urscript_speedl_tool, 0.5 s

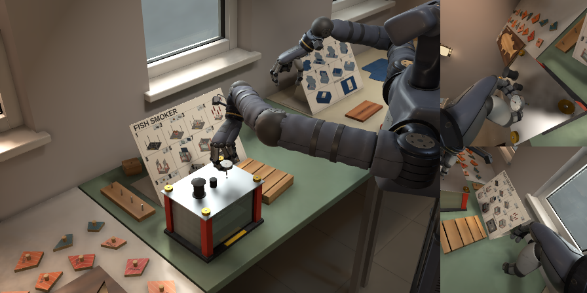R 230 729 1611, 0 100 0, -100 0 9, 56, tips 14 11 124, 24 82 126, 6 82 125, -10 40 66, -22 39 59. L 10 841 1258, 20 97 -17, 69 -2 72, 32, tips 15 -23 124, 24 -72 125, 7 -69 126, -10 -43 55, -22 -42 51. Base. Camera 1062, -1 53 85, 100 1 0

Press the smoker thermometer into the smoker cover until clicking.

speedl(in_tool([0.000, 0.000, 0.000, 0.00, 0.00, 0.00]), a=5) # right
rq_move(106) # right
set_thumb([0.000, 0.000, 0.000]) # right
set_index([0.000, 0.000, 0.000]) # right
set_middle([0.000, 0.000, 0.000]) # right
set_ring([0.000, 0.000, 0.000]) # right
set_little([0.000, 0.000, 0.000]) # right
speedl(in_tool([0.004, -0.001, 0.019, 0.00, 0.00, 0.00]), a=5) # left
rq_move(210) # left
set_thumb([0.000, 0.000, 0.000]) # left
set_index([0.000, 0.000, 0.000]) # left
set_middle([0.000, 0.000, 0.000]) # left
set_ring([0.000, 0.000, 0.000]) # left
set_little([0.000, 0.000, 0.000]) # left
set_base([0.000, 0.000, 0.000])
